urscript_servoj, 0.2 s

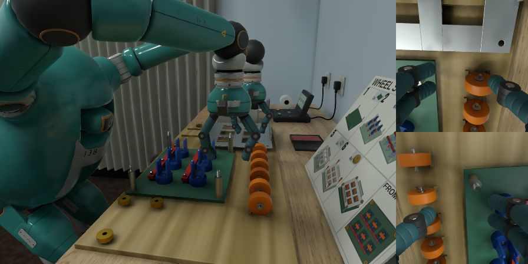R joints 136 60 -99 91 111 -80 -124, 558 -140 872, -1 0 -100, -100 1 1, 57, tips 0 -38 146, 12 36 147, -12 36 146. L joints 137 54 -106 80 -66 76 47, 598 141 849, 0 0 -100, 100 -2 0, 57, tips 0 38 146, 12 -36 147, -12 -37 147. Torso joints 334. Base. Camera 614 -671 1083, -22 93 -29, 98 22 -4
servoj([2.3762, 1.0472, -1.7273, 1.5872, 1.9418, -1.3983, -2.1690]) # right
rq_move(140) # right
set_thumb([0.000, -0.038, 0.146]) # right
set_index([0.012, 0.036, 0.147]) # right
set_middle([-0.012, 0.036, 0.146]) # right
servoj([2.3840, 0.9488, -1.8497, 1.4008, -1.1432, 1.3245, 0.8169]) # left
rq_move(140) # left
set_thumb([0.000, 0.038, 0.146]) # left
set_index([0.012, -0.036, 0.147]) # left
set_middle([-0.012, -0.037, 0.147]) # left
set_torso([0.334])
set_base([0.000, 0.000, 0.0000])

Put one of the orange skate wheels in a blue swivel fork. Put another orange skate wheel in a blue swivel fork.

servoj([2.3335, 1.0326, -1.7356, 1.4027, 1.9350, -1.4185, -2.3387]) # right
rq_move(139) # right
set_index([0.012, 0.037, 0.147]) # right
set_middle([-0.012, 0.037, 0.147]) # right
servoj([2.3611, 0.8242, -1.8379, 1.2384, -1.1326, 1.3381, 0.7999]) # left
rq_move(139) # left
set_thumb([0.000, 0.037, 0.146]) # left
set_middle([-0.012, -0.036, 0.147]) # left
set_torso([0.333])
